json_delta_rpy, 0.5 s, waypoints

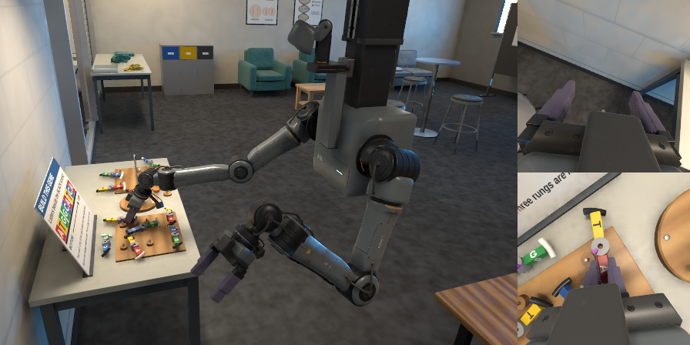R 740 -436 26, 43 -17 -89, -38 -93 -1, 17. L 573 313 250, 73 18 -65, 24 -97 0, 94. Base. Camera 715 1028 854, -31 -86 -40, -94 33 4

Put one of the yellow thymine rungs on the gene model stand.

{"right": {"position": {"x": -29.0, "y": -58.0, "z": 131.2}, "rotation": {"roll": -0.4, "pitch": 0.2, "yaw": 1.4}, "grip": 0.00}, "base": {"forward": 0.0, "left": -0.1, "turn_left": 0.0}}
